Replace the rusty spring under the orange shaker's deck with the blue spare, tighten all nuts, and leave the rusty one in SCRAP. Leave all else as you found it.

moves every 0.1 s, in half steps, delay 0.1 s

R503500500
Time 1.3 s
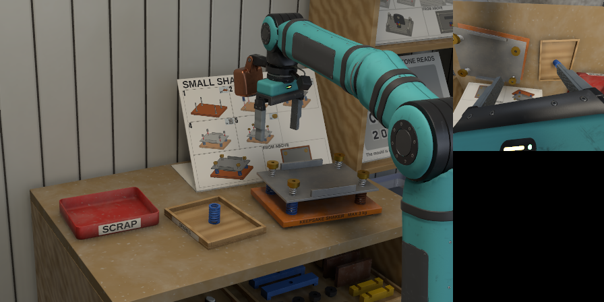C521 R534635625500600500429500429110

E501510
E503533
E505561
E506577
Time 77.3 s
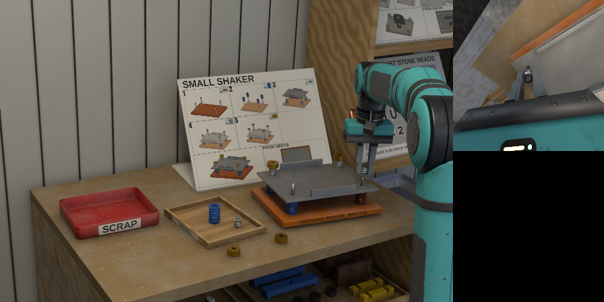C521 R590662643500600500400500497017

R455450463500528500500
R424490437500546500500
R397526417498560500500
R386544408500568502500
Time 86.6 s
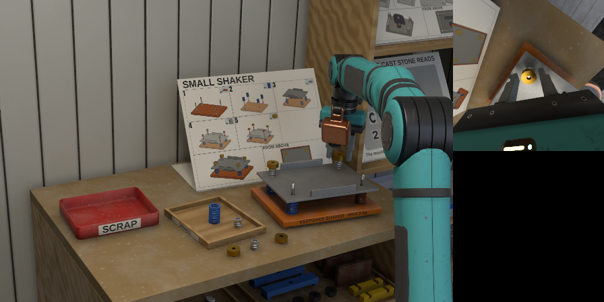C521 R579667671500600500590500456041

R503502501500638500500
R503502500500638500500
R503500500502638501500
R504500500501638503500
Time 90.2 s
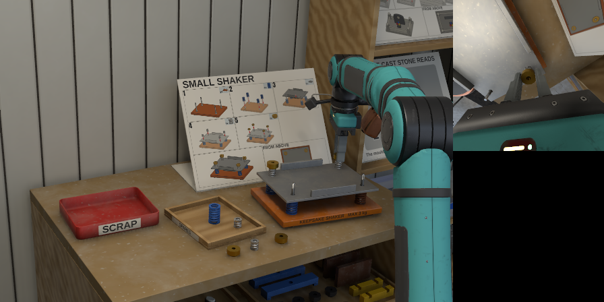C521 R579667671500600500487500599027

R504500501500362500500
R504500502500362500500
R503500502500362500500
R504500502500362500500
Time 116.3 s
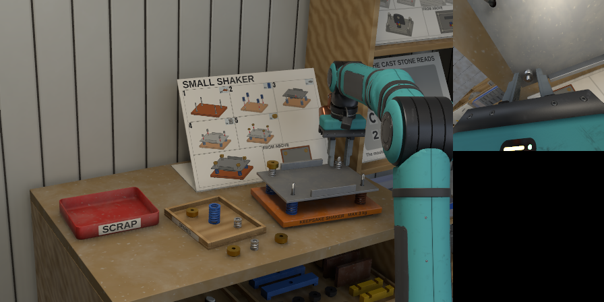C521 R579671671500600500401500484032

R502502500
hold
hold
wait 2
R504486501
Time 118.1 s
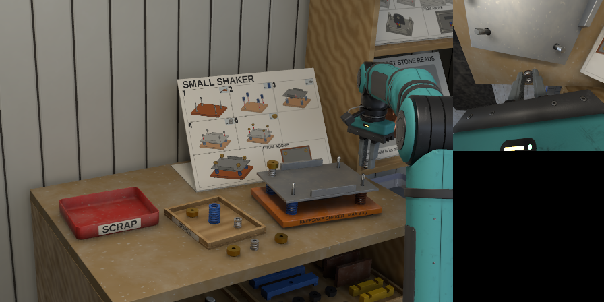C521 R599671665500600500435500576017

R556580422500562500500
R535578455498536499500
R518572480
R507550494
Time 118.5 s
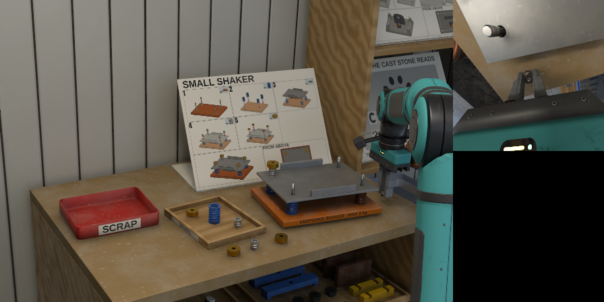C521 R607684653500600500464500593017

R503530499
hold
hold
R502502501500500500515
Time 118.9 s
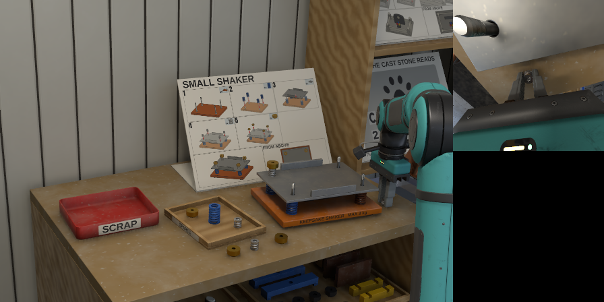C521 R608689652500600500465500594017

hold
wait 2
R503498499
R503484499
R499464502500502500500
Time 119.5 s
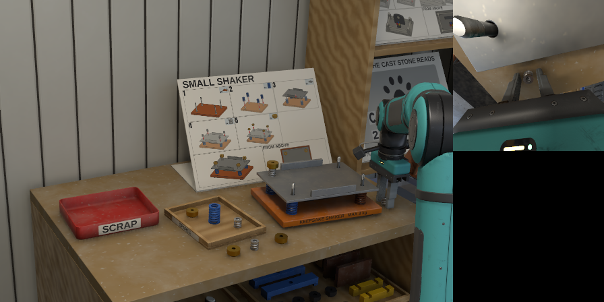C521 R608689652500600500465500594032

R485434511500510500500
R466408521500520500511
R442392536500534500500
R423388544500544500500
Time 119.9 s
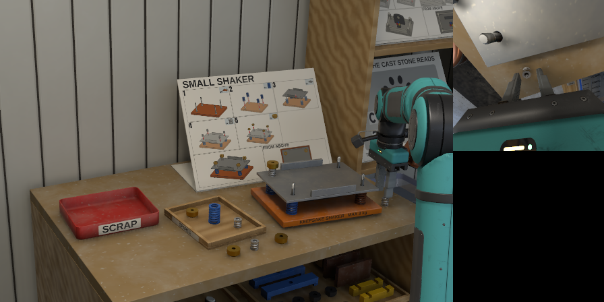C521 R605680654500600500469500595042

R405398545499554502500
R393414536500560502500
R376444514500568502500
R360472495500576500500
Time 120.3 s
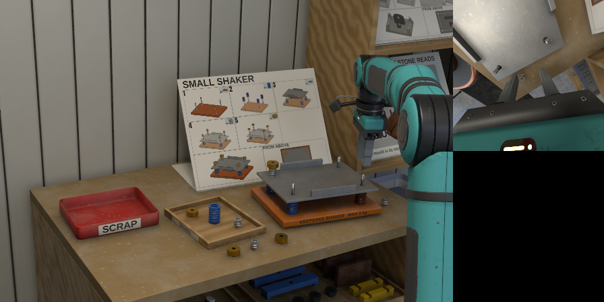C521 R590662661500600500498500600043

R348492479500582502500
R345500477500586502500
R345502477501586502500
R348504477501584502500
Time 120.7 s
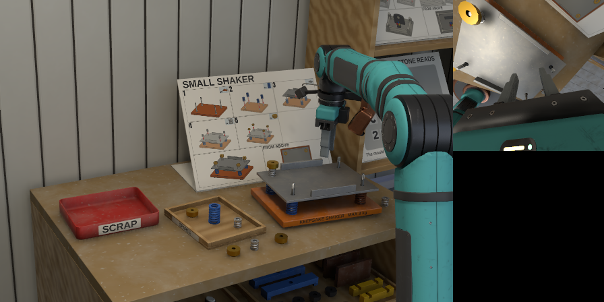C521 R566658659500600500543500590043

R357506477499578503500
R376512479500568503500
R416518487499546501500
R458522493499526502500
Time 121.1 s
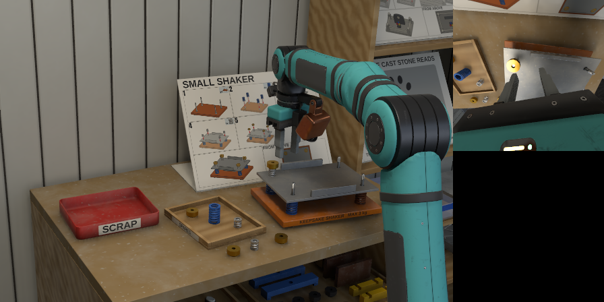C521 R541659655500600500579499561043

R488518499
R500510500
hold
hold
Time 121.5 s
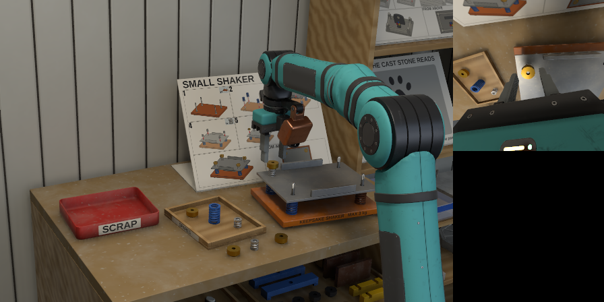C521 R535662655500600500586500552043

hold
R503514499
R503524499
R503530499
R504524500
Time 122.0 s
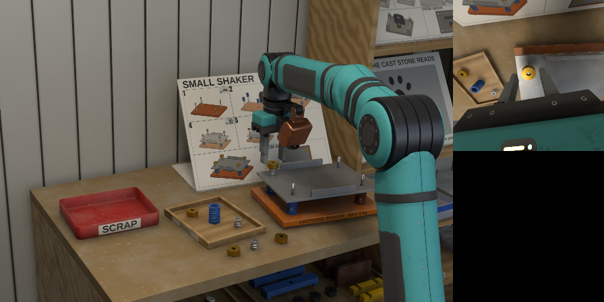C521 R535664654500600500586500552043

R504514500
R504506500500492500460
R502502501500454500460
R502502501500410500465
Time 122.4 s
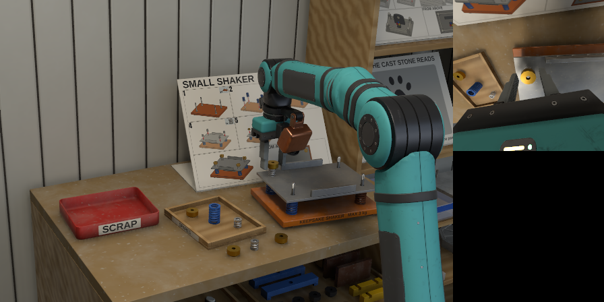C521 R535667654500600500585500552035

R503500500500376500500
R503500500500364500500
R503500500500362500500
R504500500500362500500
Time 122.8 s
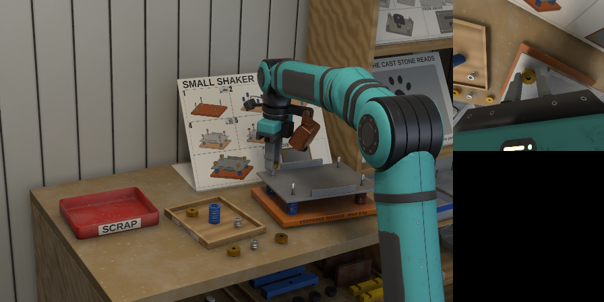C521 R534667654500600500540500591027

R504500501500362500500
R504500500500362500500
R504500501500362500500
R504500502500362500500
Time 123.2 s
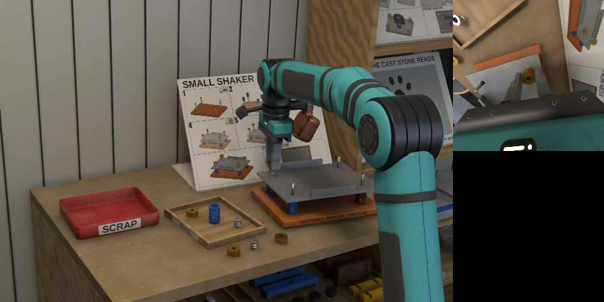C521 R534667654500600500461500592027

R504500501500362500500
R504500501500362500500
R504500502500360500500
R503500501500360500500
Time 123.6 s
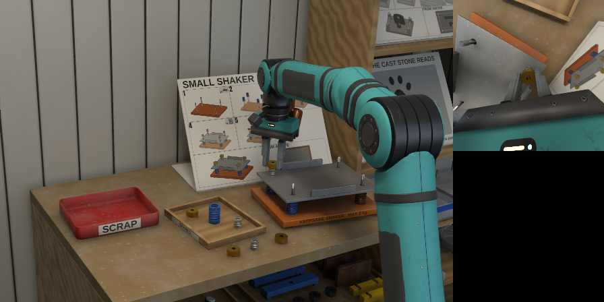C521 R535667654500600500406500535027

R502500502500362500500
R504500502500362500500
R504500501500362500500
R504500502500362500500
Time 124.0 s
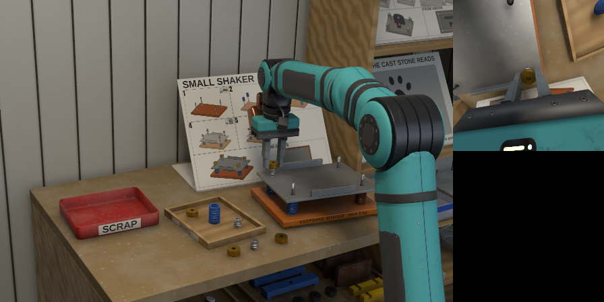C521 R535667654500600500410500456027

R503500502500362500500
R501500502500362500500
R503500501500362500500
R503500501500362500500
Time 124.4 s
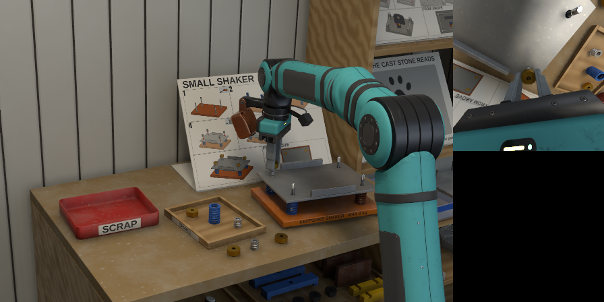C521 R535667654500600500470500404027

R502500502500362500500
R502500500500360500500
R502500501500360500500
R502500501500360500500
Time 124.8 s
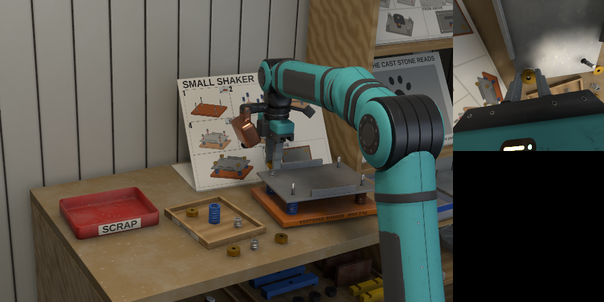C521 R535667654500600500549500413027

R503500500500362500500
R503500500500362500500
R502500499500382500500
R502500500500424500500
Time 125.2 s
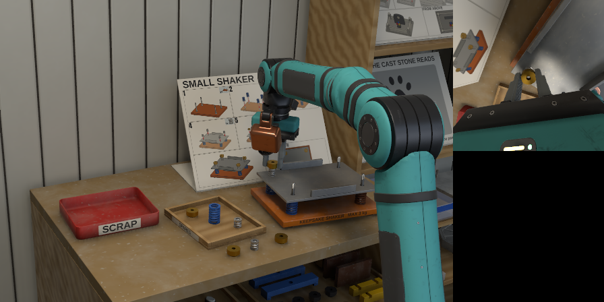C521 R535667654500600500597500476027

hold
hold
hold
hold
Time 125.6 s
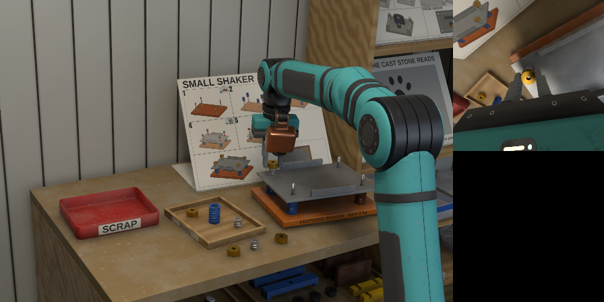C521 R535667654500600500600500510027

R504500500500546500514
R504500500500592500500
R504500500500628500500
R502502500500636500500
R502502499500638500500
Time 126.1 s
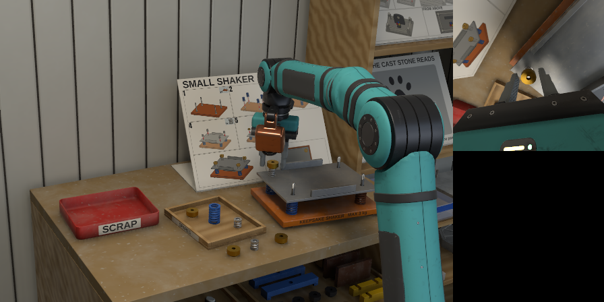C521 R535667654500600500595500469041

R502500499501638502500
R503500500501638502500
R503500500502638501500
R504500500500638500500
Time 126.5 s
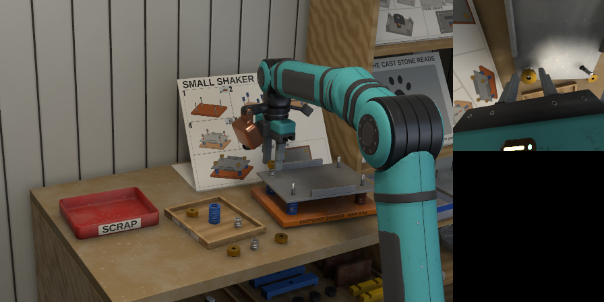C521 R535667654500600500543500410041

R504500501500638500500
R504500500500638500500
R502500500500638500500
R502500499500640500500
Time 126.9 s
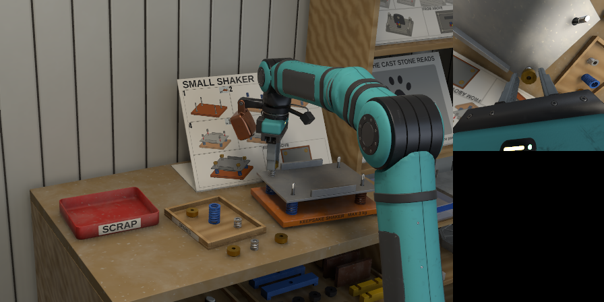C521 R535667655500600500464500407041

R502500499501638502500
R503500500501638501500
R503500499500638500500
R504500500500638500500
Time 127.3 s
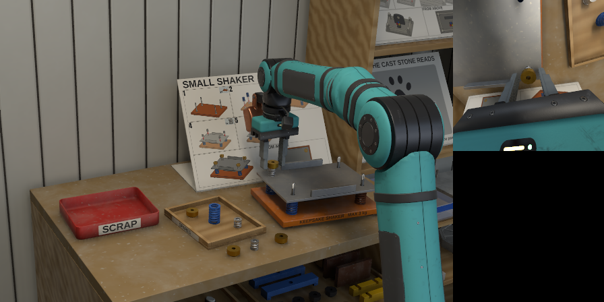C521 R535667654500600500407500462041

R502502500500638500500
R504500500500638500500
R502500500500638500500
R503500501500638500500
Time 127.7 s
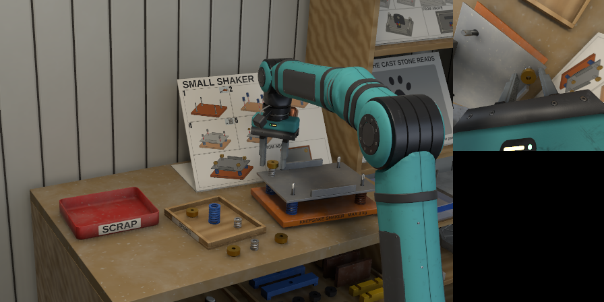C521 R535667654500600500409500541041

R503500500500638500500
R503500500500638500500
R503500499500638500500
R502500501500638500500
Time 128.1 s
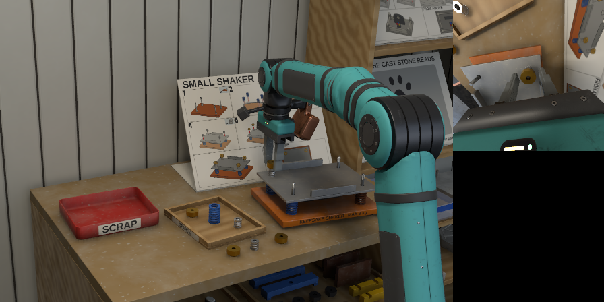C521 R535667654500600500468500595041

R502500500498638500500
R502500500498640500500
R504502499498640501500
R504502500500618500500
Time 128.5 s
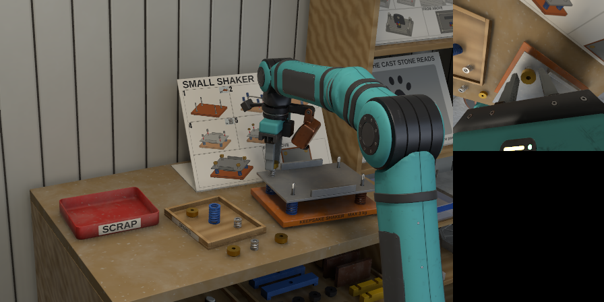C521 R535667654500600500547500588041

R503500500500574500500
R502500501500512500460
R502500501500444500500
R503500499499396502500
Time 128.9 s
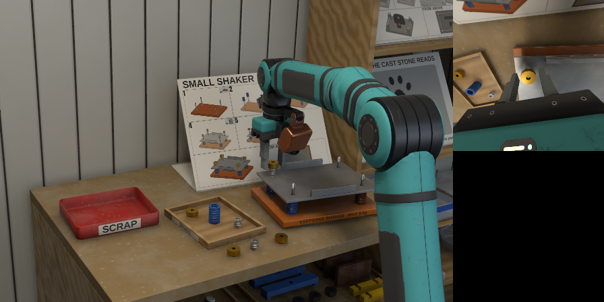C521 R535667654500600500584500554035

R503500500499370502500
R503500500500362500500
R504500500500362500500
R504500501500360500500
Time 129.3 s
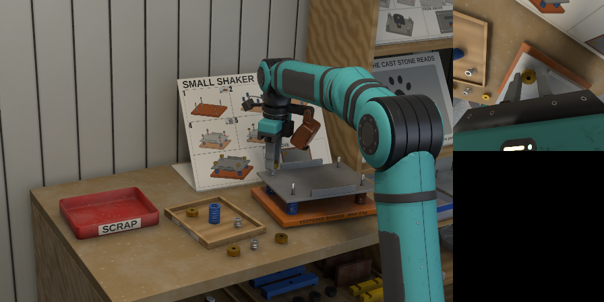C521 R535667654500600500533500594029

R504500499500362500500
R504500500500362500500
R504500501500362500500
R504500502500362500500
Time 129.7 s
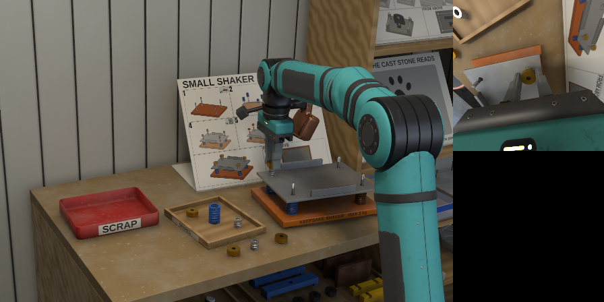C521 R535666654500600500454500589029

R504500501500362500500
R504500502500362500500
R503500501500362500500
R502500501500360500500
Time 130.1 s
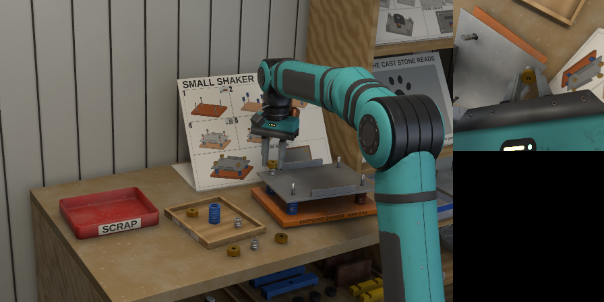C521 R535666654500600500404500528029

R502500502500360500500
R504500502500362500500
R504500501500362500500
R503500502500362500500
